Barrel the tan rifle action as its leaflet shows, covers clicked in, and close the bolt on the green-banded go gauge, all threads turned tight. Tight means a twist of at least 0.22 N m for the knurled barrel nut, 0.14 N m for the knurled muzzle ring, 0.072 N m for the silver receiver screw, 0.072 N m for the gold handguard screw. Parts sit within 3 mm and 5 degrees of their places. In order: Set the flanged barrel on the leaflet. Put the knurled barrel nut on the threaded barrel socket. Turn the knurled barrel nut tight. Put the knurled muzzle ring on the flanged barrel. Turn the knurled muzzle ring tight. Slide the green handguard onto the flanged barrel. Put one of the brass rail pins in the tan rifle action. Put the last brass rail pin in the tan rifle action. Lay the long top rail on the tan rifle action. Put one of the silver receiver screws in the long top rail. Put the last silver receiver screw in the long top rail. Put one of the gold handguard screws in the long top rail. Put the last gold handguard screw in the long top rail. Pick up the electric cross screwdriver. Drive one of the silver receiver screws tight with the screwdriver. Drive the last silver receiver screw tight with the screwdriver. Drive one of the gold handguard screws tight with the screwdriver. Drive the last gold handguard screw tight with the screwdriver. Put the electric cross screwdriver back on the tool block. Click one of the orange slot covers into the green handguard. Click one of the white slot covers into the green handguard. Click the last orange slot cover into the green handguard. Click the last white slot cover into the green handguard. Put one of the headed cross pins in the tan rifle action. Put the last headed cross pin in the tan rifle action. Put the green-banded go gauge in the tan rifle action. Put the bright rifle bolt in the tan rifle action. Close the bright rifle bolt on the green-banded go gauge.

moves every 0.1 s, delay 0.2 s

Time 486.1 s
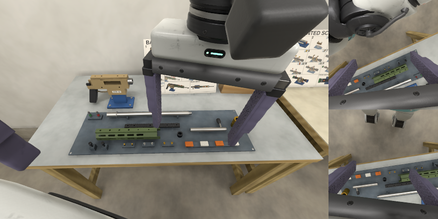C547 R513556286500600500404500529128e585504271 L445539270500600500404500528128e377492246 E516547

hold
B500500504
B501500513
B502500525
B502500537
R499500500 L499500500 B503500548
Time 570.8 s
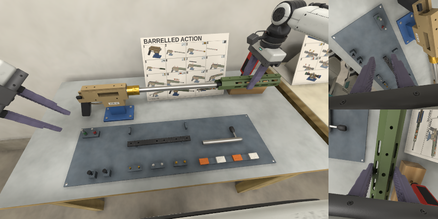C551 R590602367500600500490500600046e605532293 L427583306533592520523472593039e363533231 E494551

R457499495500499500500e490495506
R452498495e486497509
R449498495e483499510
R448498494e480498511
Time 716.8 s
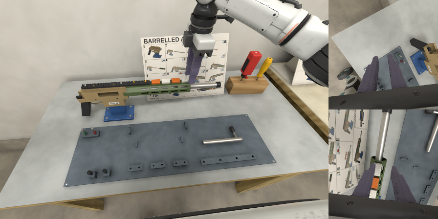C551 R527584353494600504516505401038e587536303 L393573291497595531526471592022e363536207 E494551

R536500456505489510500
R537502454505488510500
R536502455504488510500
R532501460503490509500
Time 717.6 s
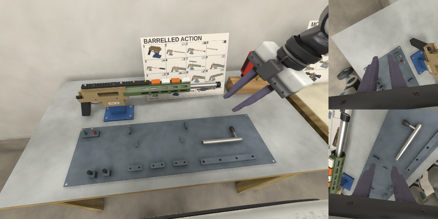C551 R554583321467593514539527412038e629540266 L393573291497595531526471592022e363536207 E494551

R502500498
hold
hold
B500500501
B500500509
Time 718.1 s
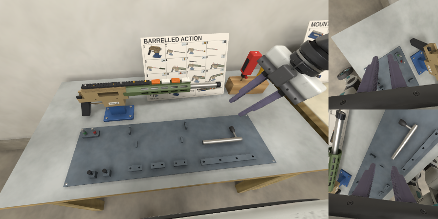C551 R556583318465593513541528413038e633538258 L393573291497595531526471592022e363536207 E494551

B500500524
R499500500 L499500499 B500500541
B500500554
R499500500 L499500499 B500500562
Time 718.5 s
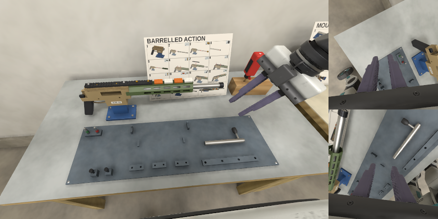C551 R556583318465593513541528413038e632538258 L393573291497595531526471592022e363536207 E494551

L499500500500499500500 B500500565
L500500500 B500500562
B500500554
B500500542
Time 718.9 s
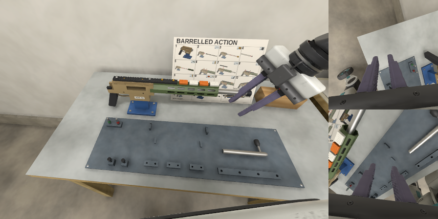C551 R556583318465593513541528413038e632539259 L393573291497595531525471592022e363536207 E494551

B500500526
L501500501 B500500510
R501500500 L501500502500501500500
hold
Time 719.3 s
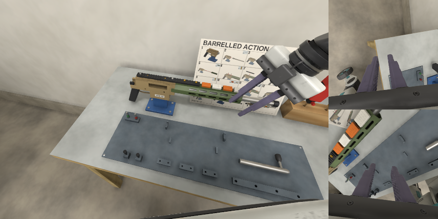C551 R556583318465593513541528413038e632539259 L393573291497595531525471592022e363536207 E494551

hold
hold
L506503501499500499508
L514506502498500497500
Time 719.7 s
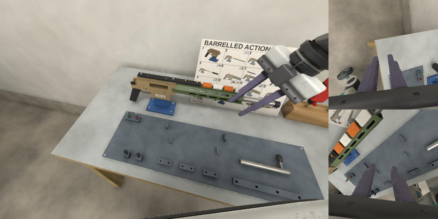C551 R556583318465593513541528413038e632538259 L393573291497595531525470592022e363536207 E494551

L525511503496501496500
L535516504494501494500
L545521505493501492500
L551523506492502491500
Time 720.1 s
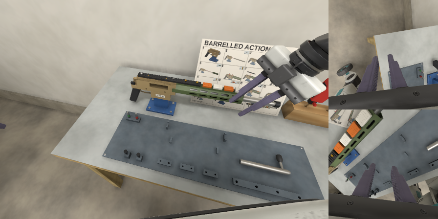C551 R556583318465593513541528413038e632538259 L401577292502596527525474593030e362534215 E494551

L555524506491502490500
L555524506491501489500
L555524506491501489500e508497542
L555524506491502489500
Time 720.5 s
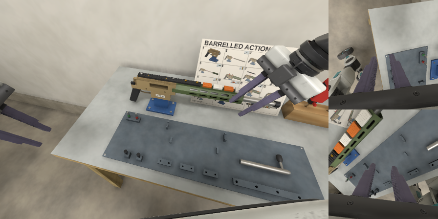C551 R556583318465593513541528413038e632538258 L424587294516598514524483596030e364532233 E494551

L554523507492502490500
L552525506492501490500
L546526506493501491500
L540527505494501492500
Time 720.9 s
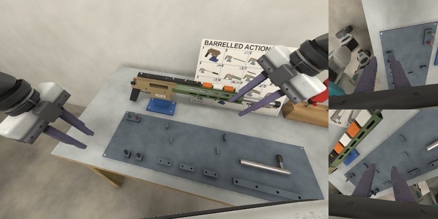C551 R556583318465593513541528413038e632538259 L445597297529596501524492597030e368533248 E494551

L530526504496501494500
L520523503498500496500
L511517503
L504512501500500498500e502503502
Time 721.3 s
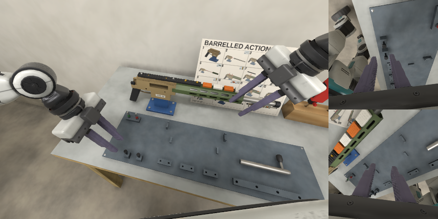C551 R556583318465593513541528413038e632538258 L463608298539592490525500597030e375539262 E494551

L501506501
hold
hold
hold
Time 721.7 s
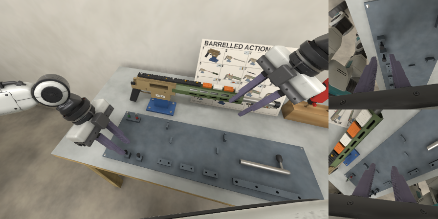C551 R556584318465593513541528413038e632539258 L466614299542590489525500597030e377542264 E494551

L500503500
L500506500500500501500
L500511499
L500515500
L499516500
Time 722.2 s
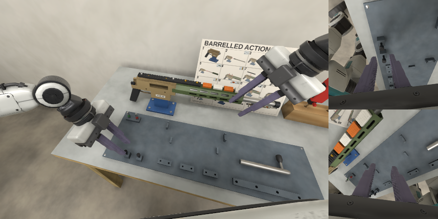C551 R556584318465593513541528413038e632538258 L466616299541591490525500597030e377542264 E494551

L499515500
L500511500
L500507500500499500500
L500504500
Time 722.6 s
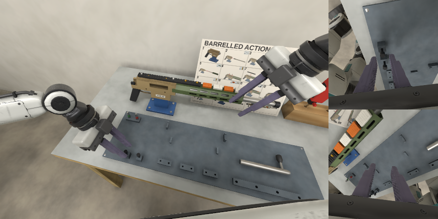C551 R556584318465593513541528413038e632538258 L466622299541591489525500597030e378545264 E494551

hold
hold
L500499500500500500470
hold
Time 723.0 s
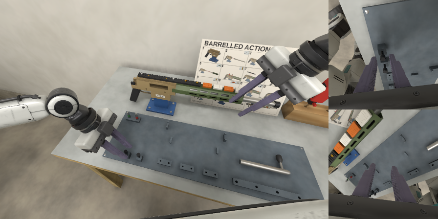C551 R556584318465593513541528413038e632538258 L466624299541591490524500597030e378546264 E494551

hold
hold
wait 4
L500497500
L500493500
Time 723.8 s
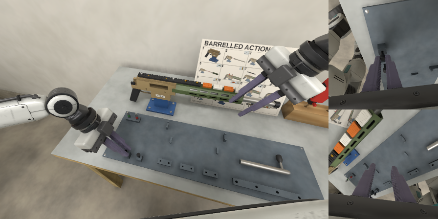C551 R556584318465593513541528413038e632538258 L466624299541591490524500597012e378546264 E494551

L500487500
L500482501501501501500
L501477505505503502500
L502474511511505503500
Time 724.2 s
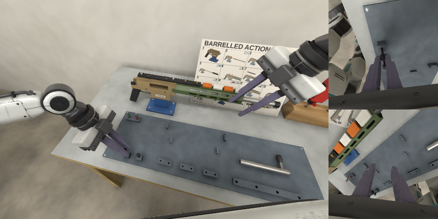C551 R556584318465593513541528413038e632538258 L466619299540591490525500597012e377544264 E494551

L502478519518510505500e501483504
L504484527525514507500
L506491534532517509500
L507496540538519511500
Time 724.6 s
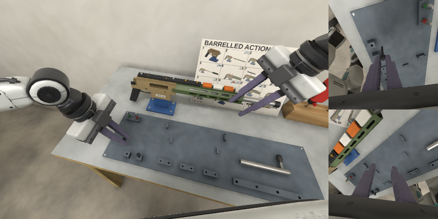C551 R556583318465593513541528413038e632538259 L467610306535594506536481591012e378539265 E494551

L508498542541520511500
L509497541541521511500
L510496540540521511500
L511496539539520510500
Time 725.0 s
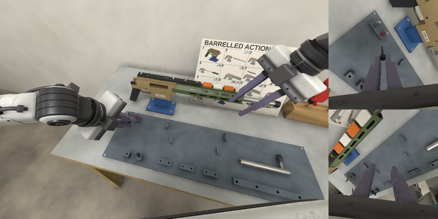C551 R556583318465593513541528413038e632538259 L470608323528583548565446554012e380538268 E494551

L511496538535518509500
L511496536531516509500
L510498531524513507500
L507500524517509504500
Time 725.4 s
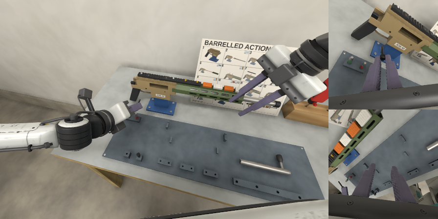C551 R556583318465593513541528413038e632538259 L475605340537552577582442500012e381548268 E494551

L504500517509504502500e505507503
L502501510503501501500
L500501505
hold
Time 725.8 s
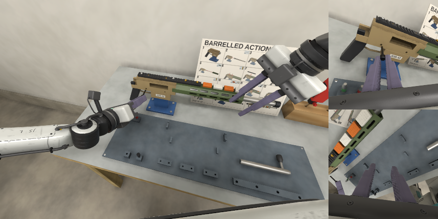C551 R556583318465593513541528413038e632538258 L478605350543536583584449479012e383555268 E494551

hold
L500500501
L500501502
L501501504
L501501505
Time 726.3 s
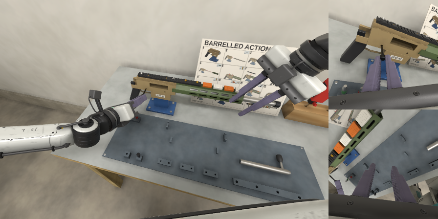C551 R556583318465593513541528413038e632538258 L478605350543537583584450479012e383555269 E494551

L501500506
L501500506
L501500506
L501500505
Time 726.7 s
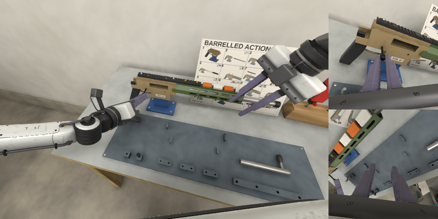C551 R556583318465593513541528413038e632538259 L479605352543537582584450479012e384555270 E494551

L501500505
L502500505501500501500
L502500506
L501500506500500500500
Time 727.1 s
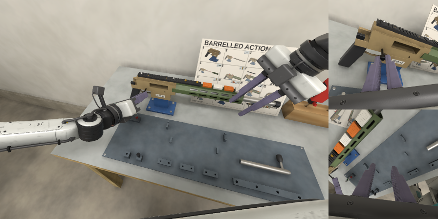C551 R556583318465593513541528413038e632538259 L479605355543537582584450479012e385555271 E494551

L501500505
L501500505
L502500505
L502500506
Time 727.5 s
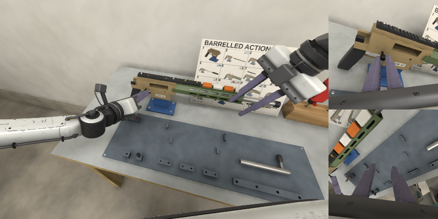C551 R556583318465593513541528413038e632538259 L480605358543536583584450478012e387555272 E494551

L501500506
L501500505
L501500505
L501500506
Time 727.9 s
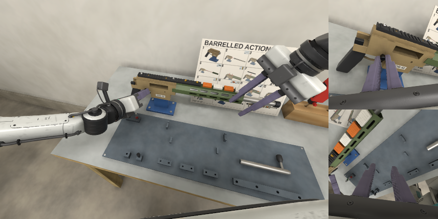C551 R556583318465593513541528413038e632538258 L481605360543536583584450478012e388555274 E494551

L501500506
L501500507
L500501501500500500500
L500500501
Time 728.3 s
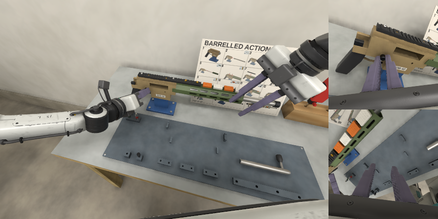C551 R556583318465593513541528413038e633539259 L481606361543537582584450478012e389555275 E494551

hold
hold
hold
hold
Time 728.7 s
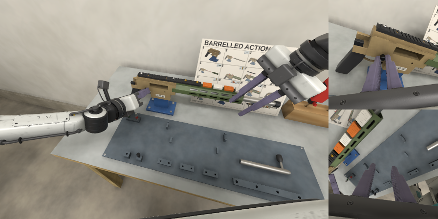C551 R556583318465593513541528413038e632538259 L481605361543537582584450478012e389555274 E494551

L500500500
hold
hold
hold
hold
L500500500500500500518
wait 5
L500500498
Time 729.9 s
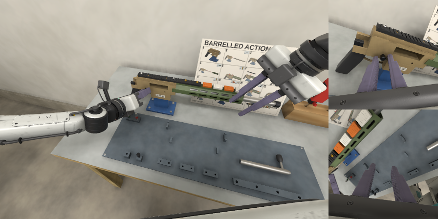C551 R556583318465593513541528413038e632538258 L481605361543537582584450478030e389555274 E494551

L499500493
L497500484497499500500
L495501473492497500500
L494501464484495499500
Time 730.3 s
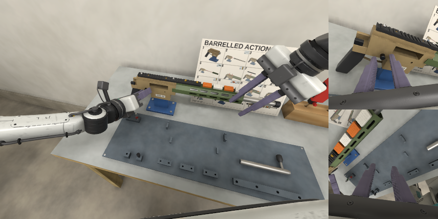C551 R556583318465593513541528413038e632538258 L481605359543537582584450478030e388555273 E494551

L495502456475493498500
L496504453469491498500e499458507
L498505454466490498500e506455511
Re501497499 L499504456464490499500e509460510
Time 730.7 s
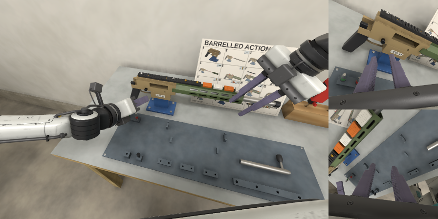C551 R556583318465593513541528413038e632539259 L478606342537559572584445501030e384542273 E494551

L499503456463489499500e507474507
L500502455462489498500e504496504
L501502452460489497500e506503505
L502504448458488497500e507505506
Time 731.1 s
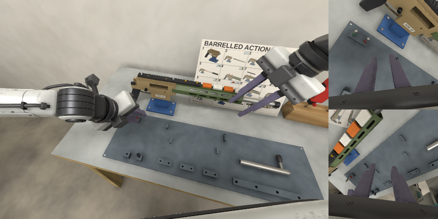C551 R556584318465593513541528413038e632538258 L477608325530585543580453537030e387531275 E494551

L503506451460489497500e508509507
L503509461468491498500
L502511473477493499500
L501512484487496499500
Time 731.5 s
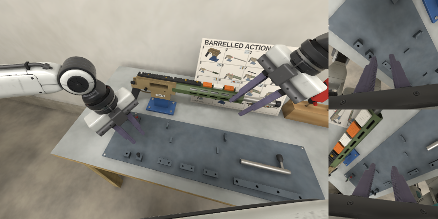C551 R556583318465593513541528413038e632538258 L477609303531595493569483571030e389533277 E494551

L501509493495499499500
L500504498498500500500
hold
hold
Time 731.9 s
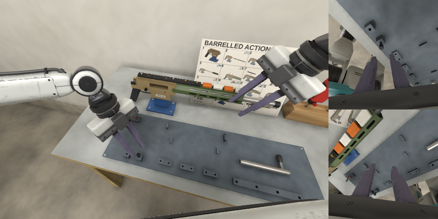C551 R556583318465593513541528413038e632538258 L478614295533591474564499577030e390539279 E494551

L500503500
L500507500
L500512500
L500515500
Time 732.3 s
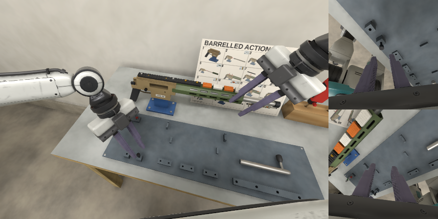C551 R556583318465593513541528413038e632538258 L478615295533591473564500577030e391540279 E494551

L500516500500499500500
L500516500
L499512500
L500507500
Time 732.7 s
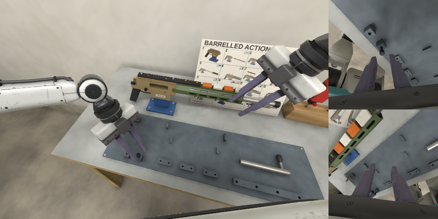C551 R556583318465593513541528413038e632538258 L478621295533591473563500577030e391543279 E494551

hold
hold
L500500501500500500470
hold
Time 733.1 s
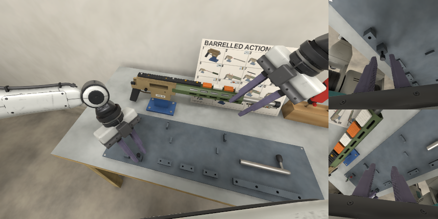C551 R556583318465593513541528413038e632538258 L478624295533591473563500577030e391544279 E494551

L500500500
hold
hold
hold
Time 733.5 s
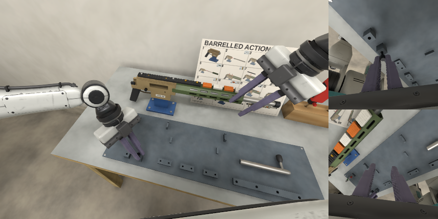C551 R556583318465593513541528413038e632538258 L478624295533591473563500577012e391544279 E494551

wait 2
L500496500
L500492500
L500485500501500500500e500489501
L501479501502501500500
L503475508507502501500
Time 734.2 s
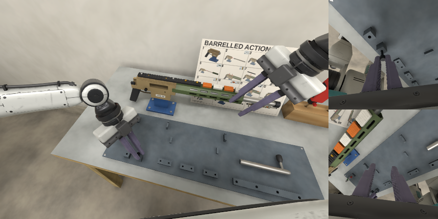C551 R556583318465593513541528413038e632538258 L478622295533591473563500577012e391542279 E494551

L505474515514505501500
L509480525525508502500
L512487534534510502500
L515493538538511502500e506484504
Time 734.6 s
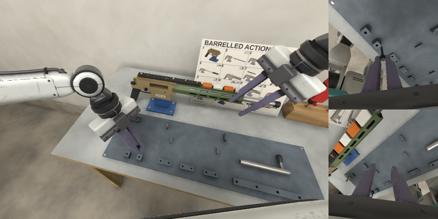C551 R556583318465593513541528413038e632538258 L479611300531594487567488573012e391534279 E494551

L515497539538511502500e509491506
L516497538538512502500e510505507
L517497537538512502500e507518507
Re499500500 L517497536537511501500e508528506
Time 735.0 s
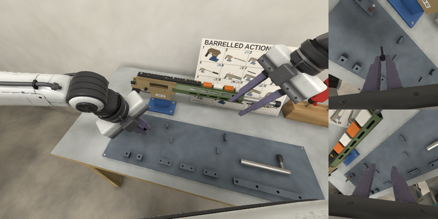C551 R556583318465593513541528413038e632538259 L486608317529589536579456544012e394531282 E494551

L517496539538511501500e508536503
L518494541538511502500e509538502
L515495535530508502500e509532501
L512498528521506501500e508522501
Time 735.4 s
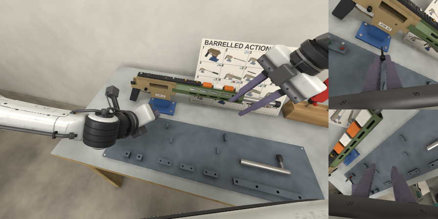C551 R556583318465593513541528413038e632538258 L494606334538558573584446500012e398545284 E494551

L507500520512504500500
L503501513505501500500
hold
L499501502
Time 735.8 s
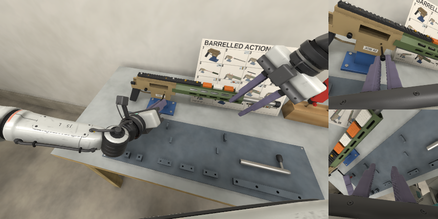C551 R556583318465593513541528413038e632538258 L499605344544537582583449478012e400550284 E494551

hold
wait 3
L500500501
L500501503500500501500
L501501505
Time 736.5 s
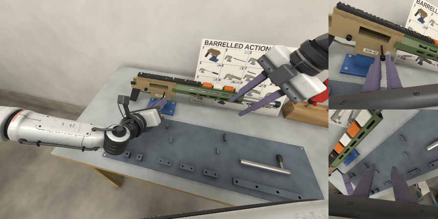C551 R556583318465593513541528413038e632538258 L499605345543536583584450478012e401551284 E494551

L502500506
L502500506
L501500506
L501500505
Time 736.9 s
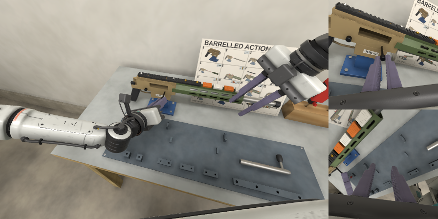C551 R556583318465593513541528413038e632538258 L499605348543537583584450478012e402550285 E494551

L501500505
L501500505
L501500505
L501500506
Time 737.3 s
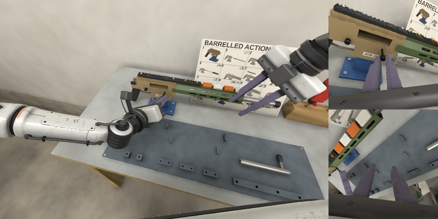C551 R556583318465593513541528413038e632538258 L500605350543537583584450478012e403550285 E494551

L501500506
L501500505
L501500505
L501500506
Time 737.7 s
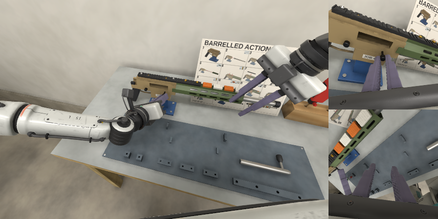C551 R556583318465593513541528413038e632538258 L501605352543537582584450478012e403550286 E494551

L501500506
L501500505
L501500505
L501500506
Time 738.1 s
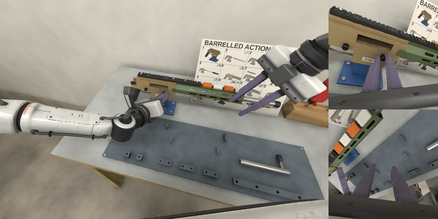C551 R556583318465593513541528413038e632538258 L501605355543537583584450478012e404550286 E494551

L501500506
L501500507
L500501501500500500500
L500500501
